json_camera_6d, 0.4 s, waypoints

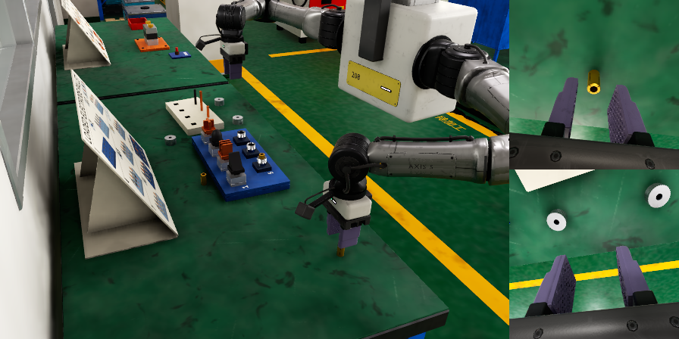R -70 -313 1485, -1 86 51, -36 -48 80, 46. L 174 129 920, 0 86 50, -36 -47 81, 35. Base. Camera 630, 0 -86 -51
{"right": {"position": [-0.070, -0.313, 1.485], "rotation": [-0.934, 0.177, -0.309, -0.356, -0.476, 0.804], "gripper": 0.046}, "left": {"position": [0.174, 0.129, 0.920], "rotation": [-0.934, 0.181, -0.307, -0.357, -0.471, 0.807], "gripper": 0.035}, "base": [0.000, 0.000, 0.000]}

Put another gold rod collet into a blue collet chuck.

{"right": {"position": [-0.070, -0.313, 1.485], "rotation": [-0.934, 0.177, -0.309, -0.356, -0.476, 0.804], "gripper": 0.046}, "left": {"position": [0.175, 0.145, 0.930], "rotation": [-0.934, 0.179, -0.308, -0.357, -0.471, 0.807], "gripper": 0.000}, "base": [0.000, 0.000, 0.000]}
